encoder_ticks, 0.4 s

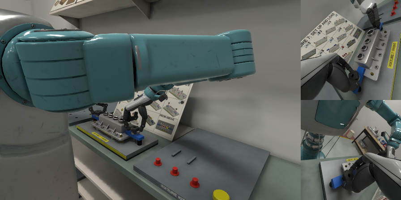R joints 106 38 -111 100 129 -55 -69, 427 -98 81, 0 0 -100, -39 92 0, 20, tips 15 23 124, 16 70 125, 7 45 63. L joints 114 51 -121 119 66 -38 39, 477 152 82, 0 0 -100, -75 66 0, 18, tips 16 -24 124, 15 -71 125, 7 -44 64. Torso joints 292. Base. Camera -76 -455 355, 84 49 -25, 51 -86 4
3249,2481,788,3182,3519,1425,1263,20,15,23,124,16,70,125,7,45,63,3350,2623,673,3405,2802,1621,2497,18,16,-24,124,15,-71,125,7,-44,64,292,0,0,2048

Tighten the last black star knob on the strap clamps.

3376,2523,630,3345,3337,1702,1720,5,16,31,123,16,64,124,7,45,63,3294,2621,734,3272,3257,1630,1794,4,16,-35,122,17,-58,123,7,-45,63,293,0,0,2048
